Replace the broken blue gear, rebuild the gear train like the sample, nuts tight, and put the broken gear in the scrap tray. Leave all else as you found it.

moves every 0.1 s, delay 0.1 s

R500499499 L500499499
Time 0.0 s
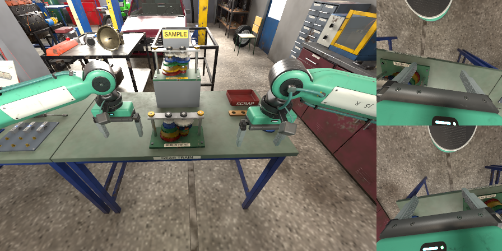C543 R553595328500600499400500497110e640551296 L441602344500600500400500497110e361558298

B503500500
B510500502
B519500503
B529501505
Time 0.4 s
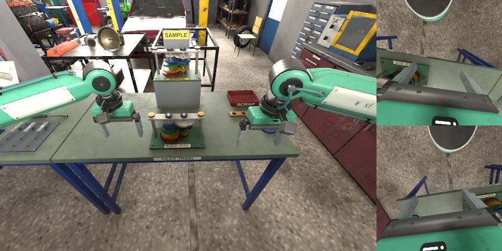C543 R553595329500600499400500497110e640551296 L441601345500600500400500497110e362558299

B537501506
B544501507
B549501508
B553501509
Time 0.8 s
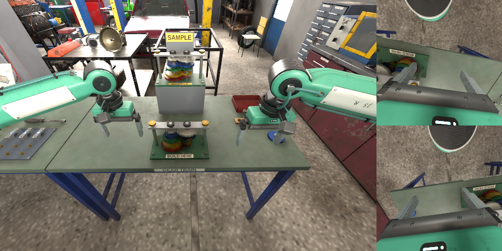C543 R553595329500600499400500497110e640551293 L441602345500600499400500497110e362558297

B556501509
B556501509
B554501509
B550501508
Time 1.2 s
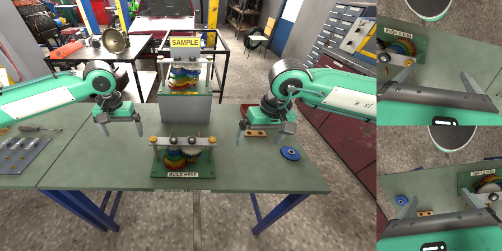C543 R553596328500600499400500497110e640551292 L441602344500600499400500497110e362558296

B545501507
B539501506
B531500505
B522500504
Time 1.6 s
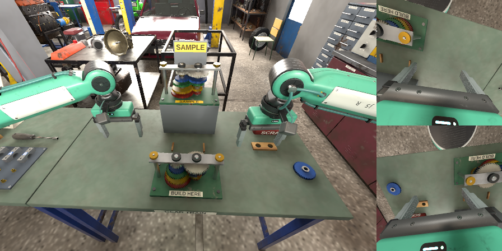C543 R553595328500600499400500497110e640551293 L441602344500600499400500497110e362558296

B512500502
hold
hold
hold
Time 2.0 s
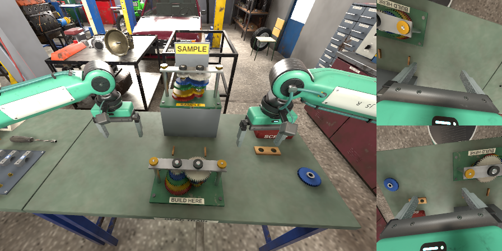C543 R553595327500600499400500497110e640551296 L441601344500600499400500497110e361558298

hold
hold
R486501497500505500460 L508496493500507500460
R472502491501509500460 L517491483500515500460
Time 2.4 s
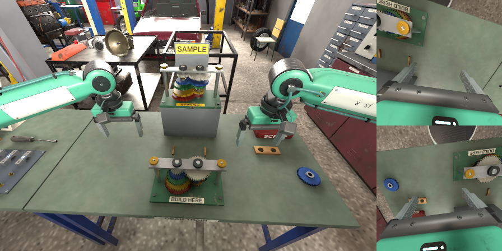C543 R553595328500600499400500498110e640551296 L441602344500600499400500498106e362558298

R461504489501510500460 L523490478501518500460
R457505489501511500470 L526492475500518500474
R458504489500511500500e468493530 L528495474500517500500
R463503490500511501500 L529498475500517500500
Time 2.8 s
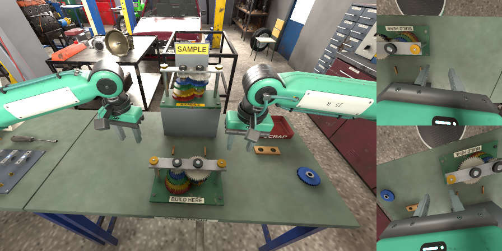C543 R536598324501600500401501514048e629550308 L452598335500600500403500524048e366557303

R470502491500511501500 L527500477500518500500
R478501493500510501500 L523501479500518500500
R488500496500506500500 L518502483499517499500
L514501487499516499500
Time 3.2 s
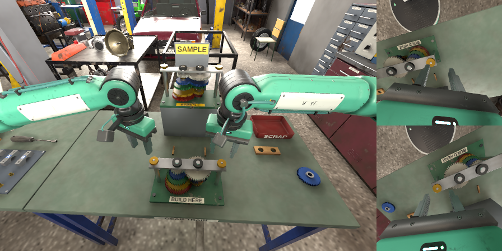C543 R524599321500600500404500529048e617548317 L463598326500600500413499549048e372557309

L508500492500510500500
hold
hold
hold
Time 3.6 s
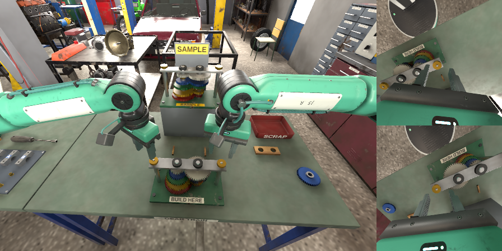C543 R524599321500600499405501530048e616548318 L466599323500600500419500559048e375557311

hold
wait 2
R501499498 L500499498
hold
hold
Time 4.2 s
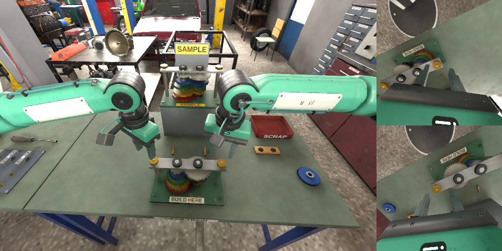C543 R524599321500600499405501530048e616548317 L466599323500600500419500559048e375557311

hold
R502508500500506500500 L503507501500506500500
R504517500500512501500 L505516503500512500500e503507503
R505523501500514501500 L506522504500515500500
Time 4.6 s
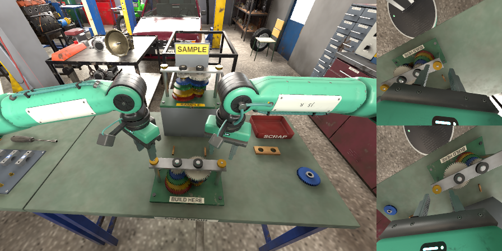C543 R525601321500600499407501536048e617548318 L466601324500600500423500564048e376558311

R506524501500515500500 L507524503500515500500
R505522500500515500500 L506522502500514500500
R503519500501514500500 L503518502501514500500
R501514500501514500500 L501514501501514500500
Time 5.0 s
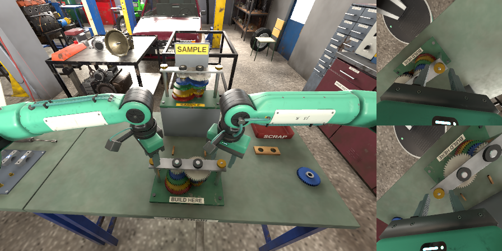C543 R527611322500600499417500555048e619554316 L469611325500600499439500579048e377563313

R500510499500516500500 L501510499500514500500
R500505499500522500500e501500500 L500505499500511500500
R500501499500528500500 L500501499500508500500
R500498499500531500500 L500499499500507500500
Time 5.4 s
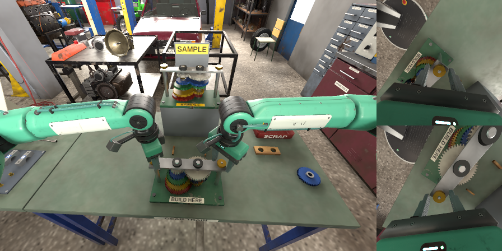C543 R527615322500600500436500577048e619556316 L469615326500600500455500589048e378566313

R500498499500530500500 L500498499500506500500
R500500499500519500500 L500499499500504500500
hold
R500499499
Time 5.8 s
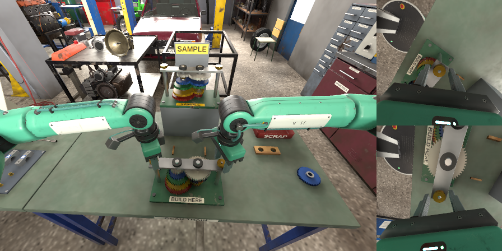C543 R527615322500600499467501594048e619556316 L469615326500600499461500592048e378566313

hold
R500499499501500500460 L500499498501500500460
R500499499501500500460 L500499499501500500460
R500499499500500500462 L500499499500500500460
L500499499500500500471
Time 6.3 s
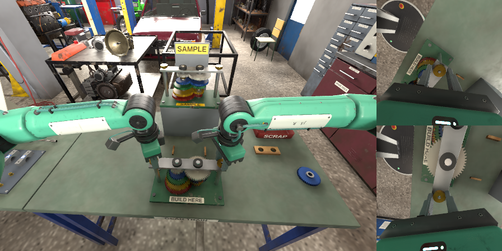C543 R527615322500600500467500594029e619556316 L469615326500600500461500592029e378566313

R500499499500496500500 L500499499500496500500
R500499499500479500500 L500499499500480500500
R500499499500462500500 L500499498500462499500e499500499
R500499499500454500500 L500499498500453499500
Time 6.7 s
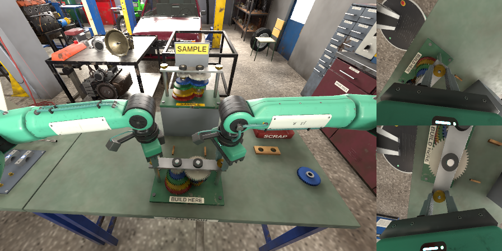C543 R527615322500600500454500589029e620556316 L469615326500600500450500587029e378566313

R500498499500452500500e499500500 L500498498499452500500
R500498499500451499500 L500498498499452500500
R500498499500451499500 L500498498500451499500
R500498499500452499500e499499501 L500498498500451499500e501498500
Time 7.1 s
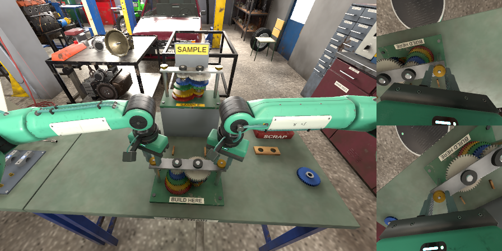C543 R527615321500600500407500537029e620557316 L469615326499600500405500532029e378567313

R499498499501452499500 L500498498500452500500
R499498499501452499500 L501498498500452499500
R499497499500452499500 L501497498500452499500
R499497499500452499500e500497501 L501497498500452499500
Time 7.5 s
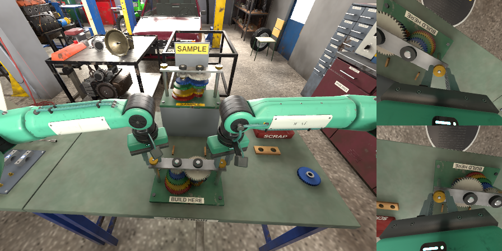C543 R527615321500600500406500466029e620556316 L469614326500600500408500461029e378566312

R499497499501451500500 L501497498500452500500
R499497499501451500500 L501497498500452500500
R499497499501455500500 L501497498500455499500
R499497499501472500500 L501497499500472499500e501497500
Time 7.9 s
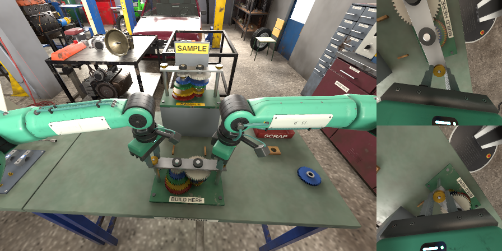C543 R527614321500600499453499412029e620556316 L469614325499600500457499410029e378566312

R499497499501490500500 L501497499500490500500
hold
hold
R499497499501500500511 L501497499500500499511
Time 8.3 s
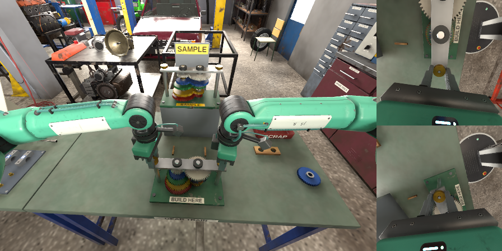C543 R527615322500600499476499403029e620557316 L469615325499600499482499402029e378566312

hold
hold
hold
R500500499500504500500 L500500499500504500500
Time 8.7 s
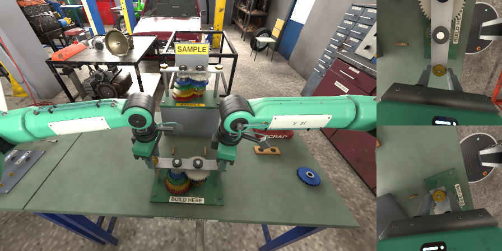C543 R527614322500600500477500403040e620557316 L469614326500600499482500402040e378566313

R500500499500524501500 L500500499501524500500
R500499499500544501500e501498499 L500499499501544500500
R500499499500553500500 L500499498500553501500e501500501
R499499499500555500500 L500499499500555501500
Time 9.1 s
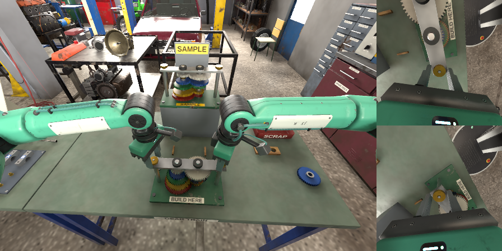C543 R527614322500600500445500417040e620556316 L469614326500600500450500414040e378566313

R499500498500556501500 L500499499500556500500
R500501498500556501500 L500501498500555500500e500499500
R501499499500555501500 L500499499500555500500
R500498499500555501500 L500499499500556500500
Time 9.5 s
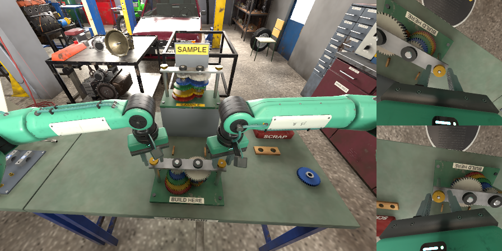C543 R527615322500600500401500485040e620556316 L469615325500600500402500479040e378566313

R500499499500555500500e499500501 L500499499500555500500
R500500499500555500500 L499499499500555500500
R500499499500555501500e501498499 L499499499500555500500
R500499499500555501500 L500500499500555500500e499498500
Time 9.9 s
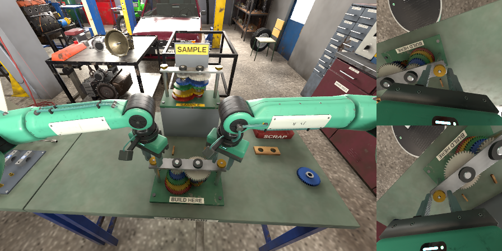C543 R527615322500600500422500563040e619556316 L469615326500600500419500559040e378566313

R500499499500555501500 L500499499500555500500
R500499499500555501500 L500499499501555500500
R500500499500556500500 L500501499501555500500
R500499499500556500500 L500499499500556500500
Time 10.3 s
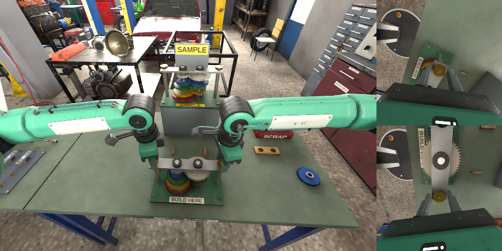C543 R527615322500600500494500600040e620555316 L469615326500600500489500599040e378566313

R499500499500555501500e500499500 L500499499500555500500e502497501
R500500499500555501500 L500499499500555500500
R500499499500555500500 L500499499501555500500
R500499499500555500500 L500500499501555500500
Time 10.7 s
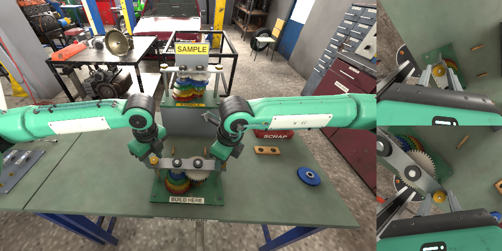C543 R527615322500600500570500571040e620555316 L469615326500600499566501575040e378565313

R500499499500555500500e499498500 L500500499500556500500e501498500
R500500499500555500500 L500499499500556500500
R500500499500555501500 L500499499500555500500
R500499498500556501500e501499499 L500500499500555500500
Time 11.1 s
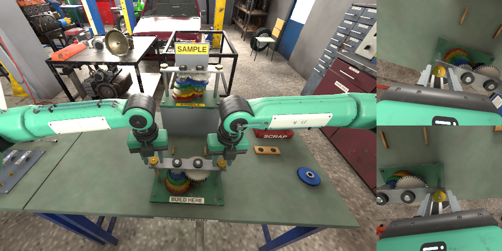C543 R527615322500600500600500496040e619555316 L469615326500600500600500501040e378564313

R500499498500556500500 L500499499500555500500e499498500
R499499499500555500500 L500499499500555500500
R499499499500555500500 L500499499500555500500
R500500499500551500500 L500500499500551499500
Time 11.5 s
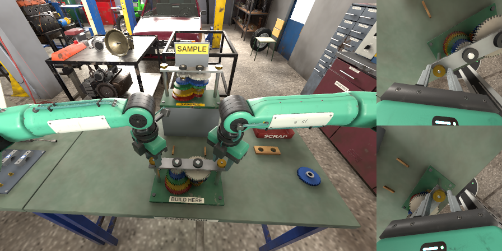C543 R527615322500600500563500423040e619553316 L469614326500600500568500427040e378564313

R500500499500532500500 L500499499500532499500
R500500499 L500500498500512500500
R500499499500502500500
R500499499500500500460 L500499499501500500460
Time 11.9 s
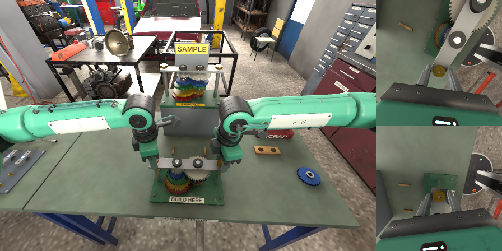C543 R527615322500600500519500402040e619554316 L469615326500600499524499403040e378565313

R500499499
hold
hold
R500499499500496500500 L500499499500496500500
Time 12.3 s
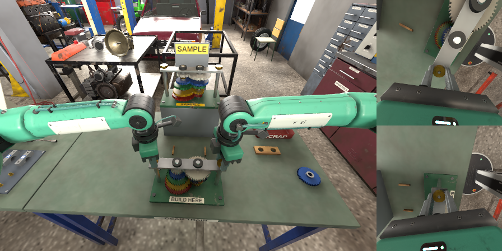C543 R527615322500600500519500402028e619554316 L469615326500600500524500403028e378565313

R500499499500477500500 L500499499500476500500e499498500
R500499499500456500500 L500499499500456500500
R500499499500447500500e499498500 L500498499500447500500
R500498499500445500500 L500498498500445500500
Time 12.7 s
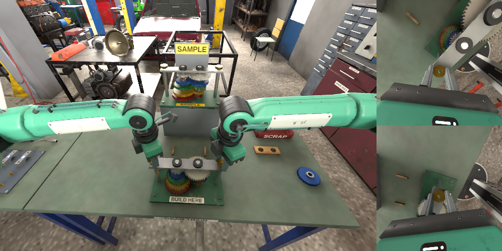C543 R527615322500600500551500414028e619555316 L469615326500600500556500417028e378564313

R500498499500445500500 L500498498500445500500
R500498499501445500500 L500498498500445500500e499500500
R500498499501445499500 L500498498500445500500
R500498499501444499500 L500498498500444500500
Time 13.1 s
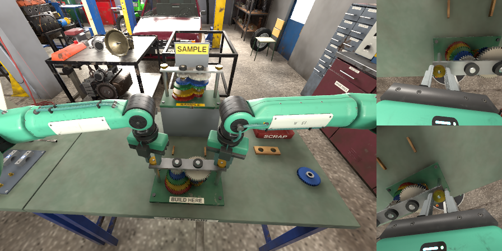C543 R527615321500600499598500480028e620555316 L469615326500600500599500485028e378565312

R499498500500444499500e499499501 L500498498500444499500e500500499
R499498500500445499500 L501498498500445499500
R499498499501445500500 L501498498500445500500
R499498499501445500500 L501498498500445500500
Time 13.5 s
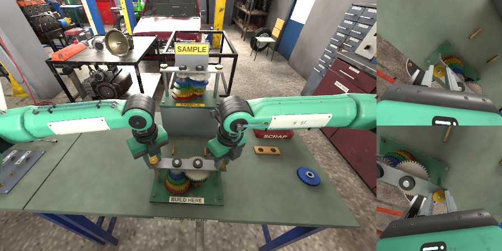C543 R527615322500600499581500559028e619555316 L469615326500600500577500564028e377565312

R499498499501445500500e499499501 L501497498500445500500e499499501
R499497499501444500500 L501497499500445499500
R498497499501444500500 L501497499500445499500
R498497499501445500500 L501497499500444500500
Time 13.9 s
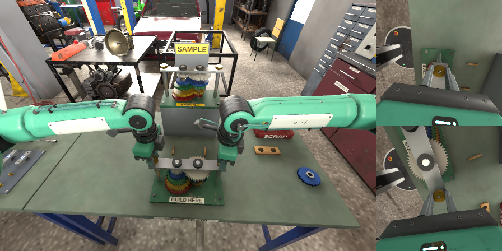C543 R527615321500600499510501599028e620555316 L469615325500600500505500600028e378565312

R498497499501445500500e499499501 L501497499500444500500e500498501
R498497498500444500500 L501497499500445499500
R499497498500444500500 L501497499501445499500
R499497498500445500500e501501500 L501497499501445500500
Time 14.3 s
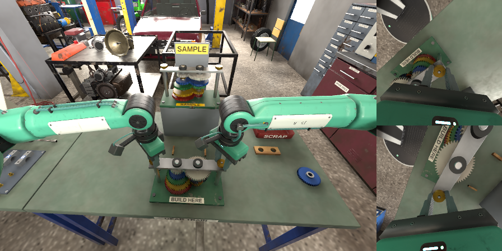C543 R527615322500600500433501574028e620556316 L469615325499600499429500570028e378565312

R499497498500445500500 L501497499500445500500
R499497498500445500500 L501496499500445500500
R499496498500444500500e498499501 L500496499501444500500
R499496498501444499500e500498501 L500496499501444500500
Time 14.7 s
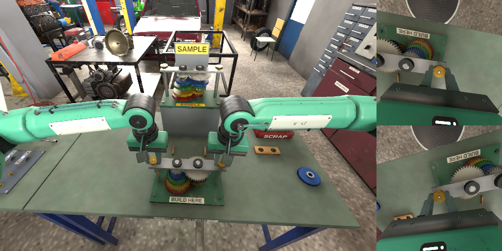C543 R527615322500600499400500501028e620557316 L469615325500600499400500495028e378566312

R499496498501445499500e499498501 L500496499500445500500e499500500
R500496498500445499500e499499500 L500496499500445500500e499497500
R500496498500445499500e498500501 L500496499501445500500e499499500
R500496498500448499500e499500501 L500496499501448500500e500502500
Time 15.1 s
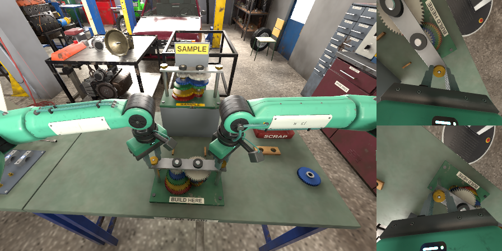C543 R527615321500600500433499426028e620556316 L469614325500600499437499423028e378566312

R500496498501468499500 L500496499501468500500e499498500
R500496498501489500500 L500496499501488500500e499499500
R500496498500498500500 Le500501500
hold
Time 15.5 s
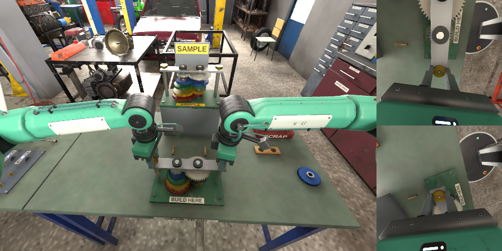C543 R527615321500600500476500403028e620557316 L469614325500600500482500402028e378566312

hold
R500496498500500500512 L500496499500500500512
hold
hold
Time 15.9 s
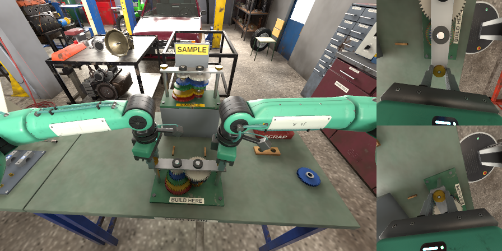C543 R527615321500600500476500403032e620557316 L469615325500600500482500402039e378567312

hold
R500500500500504500500 L500501499500504500500
R500500500500524500500 L500500499500524500500
R500500499500544500500 L500499499500544500500
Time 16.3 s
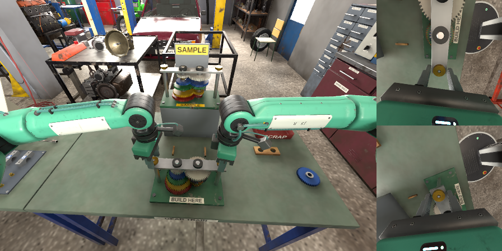C543 R527615322500600500474500403040e620557316 L469614326500600500480500402040e378567313

R500499498500553500500 L500499498500553500500e499499500
R500499499500555500500 L500500498500555500500
R500499499500555501500e501498499 L500499499500556500500
R500500499500555501500 L500499499500555500500e499499500
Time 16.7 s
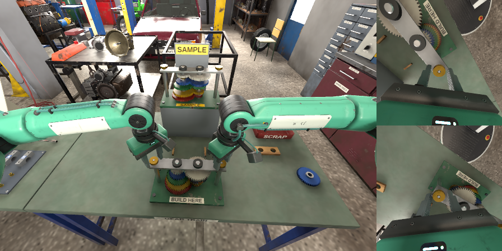C543 R527614322500600500416500446040e619557316 L469614325500600500419500441040e378567313

R500499499500556500500 L500499499501555500500
R500499499500556500500 L500499499501555500500
R500501498500555501500 L499501499500555500500
R500499499500555501500 L500499499500555500500e499497500
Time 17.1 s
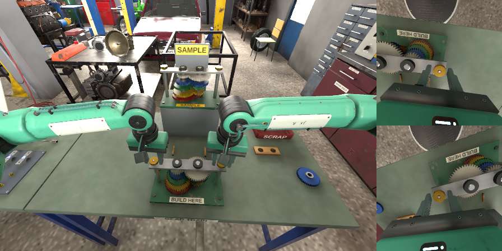C543 R527615322500600500404501526040e619556316 L469615326500600500402500520040e378567313

R500499499500555501500 L500499499500555500500
R500499499500555500500e501497500 L500499499500556501500
R500499499500555500500 L500499499501556500500
R500499499500555500500 L500499499501555500500e500498500
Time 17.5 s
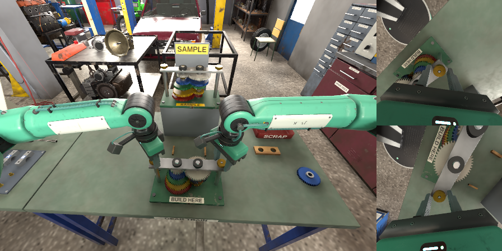C543 R527614322500600500455500589040e620555316 L469614326500600499450500587040e378565313

R500499499500555501500 L500499499500555500500
R500500499500555501500 L500499499500555500500
R500500499500555500500 L500500499500555500500
R500499499500555500500e499497501 L500499499501555500500e501498501
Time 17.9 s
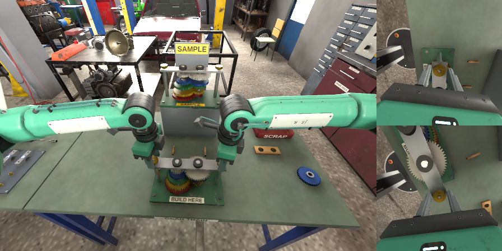C543 R527614322500600499535501594040e620555316 L469614326500600499530500595040e378565313

R499499499500555500500 L500499499501555500500
R500499498500556500500 L500499499500555500500
R500499498500556501500 L500500499500555500500
R500500499501555501500e500498500 L500500499500555500500e501498501
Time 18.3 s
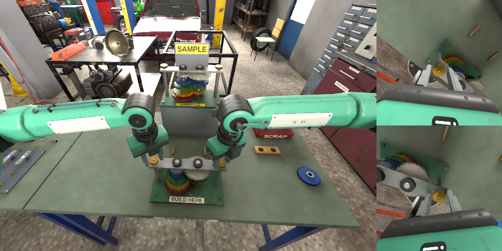C543 R527614322500600499593500536040e619554316 L469614326500600500591500542040e378565313

R500500499500555500500 L500500499501555500500
R500499499500555500500 L500499499501556500500
R500499499500555500500 L499499498500555500500
R500499499500555500500e498498501 L500499499500555500500
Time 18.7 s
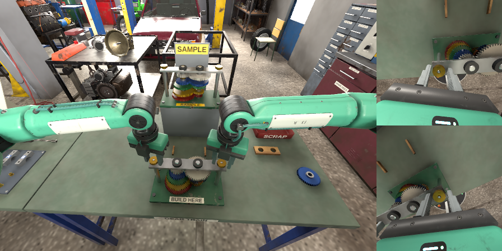C543 R527615322500600500589500455040e620554316 L469614326500600500592500460040e378565313

R500500499500555501500 L500500499500555500500
R500500499500552501500 L500500499500552500500
R500499499500532500500 L500499499500532500500
R499499499500511500500e497496501 L500499499500511500500
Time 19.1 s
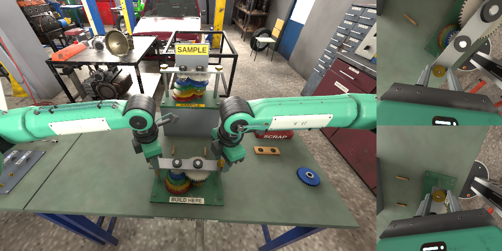C543 R527615322500600500529500404040e620555316 L469615326500600500534500406040e378565313

R499499499 Le499498500
R500499499500500500460 L500499499500500500460
hold
hold
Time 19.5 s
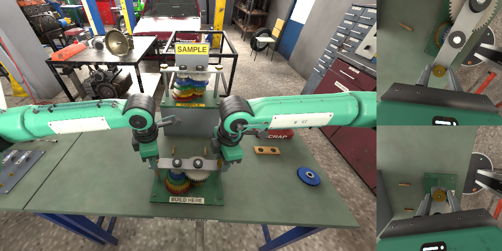C543 R527615322500600500519500402034e620553316 L469615326500600500525500403039e378564313

hold
R500499499500496500500 L500499499500496500500
R500499499500477500500 L500499499500477500500
R500499499500456500500 L500499499500456500500
